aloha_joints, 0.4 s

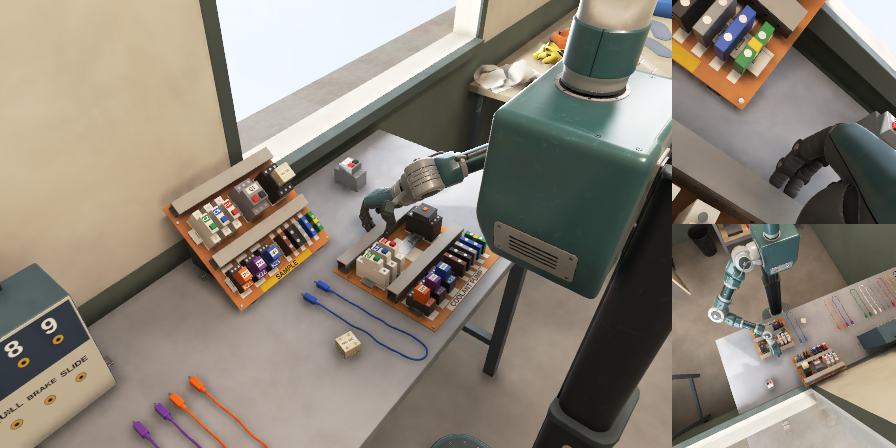R joints 25 51 -64 105 9 -54 68, 475 -178 38, 2 -1 -100, 100 1 2, 31, tips 15 21 125, 24 67 125, 6 68 125, -10 43 55, -22 42 51. Torso joints 840. Base. Camera -97 597 883, 51 -56 -65, -75 -66 -3
[0.436, 0.887, -1.115, 1.837, 0.154, -0.947, 1.182, 0.32, 0.015, 0.021, 0.125, 0.024, 0.067, 0.125, 0.006, 0.068, 0.125, -0.010, 0.043, 0.055, -0.022, 0.042, 0.051, 0.840, 0.000, 0.000, 0.000]

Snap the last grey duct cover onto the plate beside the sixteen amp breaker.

[0.451, 0.913, -1.108, 1.880, 0.198, -0.967, 1.160, 0.37, 0.015, 0.021, 0.125, 0.024, 0.071, 0.125, 0.006, 0.071, 0.125, -0.010, 0.041, 0.060, -0.021, 0.040, 0.055, 0.840, 0.000, 0.000, 0.000]
